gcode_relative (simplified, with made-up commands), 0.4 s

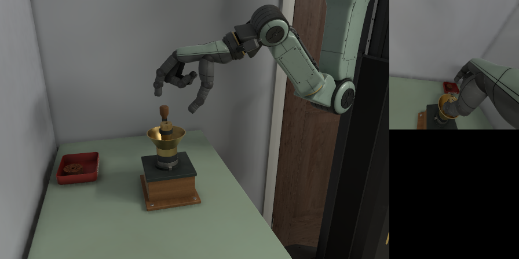R 534 36 275, 42 -1 -91, 78 -51 36, 45, tips 20 12 147, 19 101 149, 8 53 90, -13 49 79. Camera 704 761 504, -26 -89 -38, -96 28 0

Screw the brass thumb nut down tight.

G91 G1 X-3.1 Y13.4 Z12.0 A-0.1 B-6.6 C0.3 S46.0
